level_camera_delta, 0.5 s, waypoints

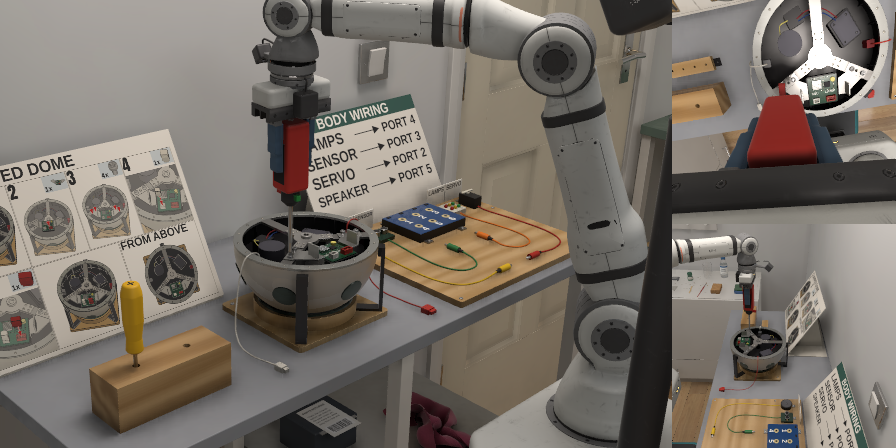R -53 500 1449, 0 100 1, 78 -1 62, 42. Base. Camera 795, 1 38 92, 100 -3 0

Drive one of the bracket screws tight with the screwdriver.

R499506500499501500490 B500500500
